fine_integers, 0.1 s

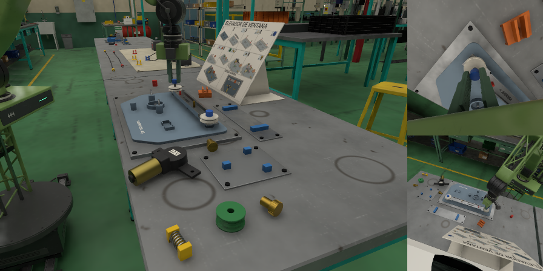R 836 -33 62, 0 0 -100, 100 -8 0, 19. Base. Camera 1014 -997 301, -7 90 -42, 100 7 -1
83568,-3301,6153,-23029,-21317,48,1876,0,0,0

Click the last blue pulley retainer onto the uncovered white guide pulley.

83528,-3274,5814,-23034,-21318,42,0,-9,2,1
